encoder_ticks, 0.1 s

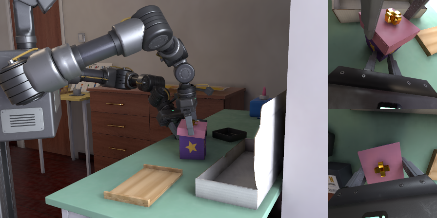R joints 113 4 -120 81 -61 18 15, 610 -64 114, 16 3 -99, -43 -90 -10, 98. L joints 78 28 -86 99 -39 -7 82, 588 -4 68, 27 -71 -65, -94 -35 -1, 30. Torso joints 621. Base. Camera 231 -1219 413, 22 96 -19, 97 -23 -2
3337,2090,679,2975,1354,2256,2216,98,2939,2370,1067,3170,1600,1965,2982,30,621,0,0,2048

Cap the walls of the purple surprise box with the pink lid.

3341,2048,662,2967,1328,2237,2229,96,2938,2366,1067,3167,1601,1967,2980,30,621,0,0,2048
